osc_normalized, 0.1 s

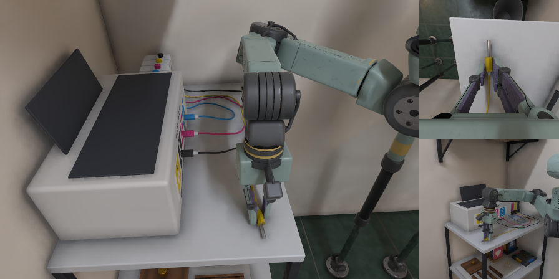R 556 128 21, 0 6 -100, 100 4 0, 14. Camera 634 463 479, 2 -77 -63, -100 2 -5

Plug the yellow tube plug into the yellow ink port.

[0.010, -0.013, 0.054, 0.000, -0.001, -0.110, 0.99]
